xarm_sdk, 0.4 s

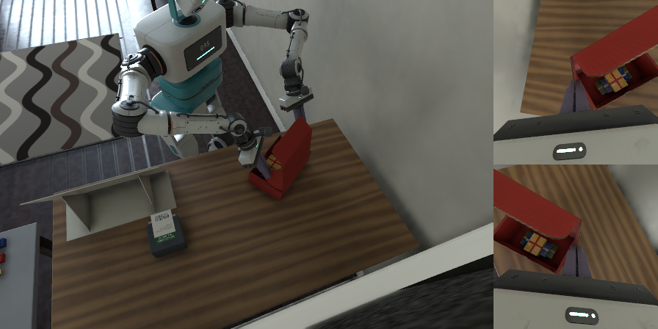R 595 -182 176, 48 14 -87, 39 -92 7, 2. L 589 83 175, 48 -11 -87, -33 -94 -7, 2. Base. Camera 809 -642 1042, -30 43 -85, 80 61 3
right.set_servo_cartesian([594.8, -181.9, 176.0, 175.6, -29.7, 25.3])
right.set_gripper_position(12)
left.set_servo_cartesian([588.6, 82.7, 175.5, -175.5, -29.5, -21.7])
left.set_gripper_position(12)
base.move(0.0, 0.0, 0.0)

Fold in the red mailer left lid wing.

right.set_servo_cartesian([584.0, -161.1, 169.9, 179.8, -34.2, 2.3])
right.set_gripper_position(2)
left.set_servo_cartesian([577.8, 62.3, 168.5, -180.1, -34.1, 0.3])
left.set_gripper_position(1)
base.move(0.1, 0.0, 0.0)
